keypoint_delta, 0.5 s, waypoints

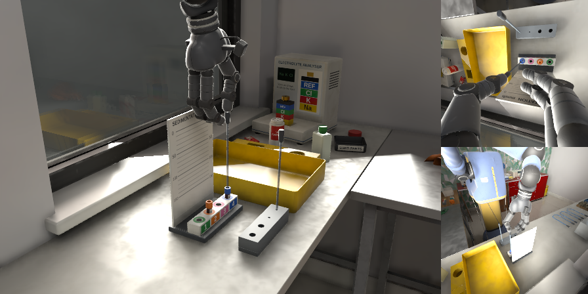R -2 239 867, 16 96 22, -55 28 -79, 28, tips 0 -26 177, 15 25 178, -15 24 178. Camera 500, 0 35 94, 100 1 0

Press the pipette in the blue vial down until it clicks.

R502520500496502497501499504t500501500i500500500m500500500
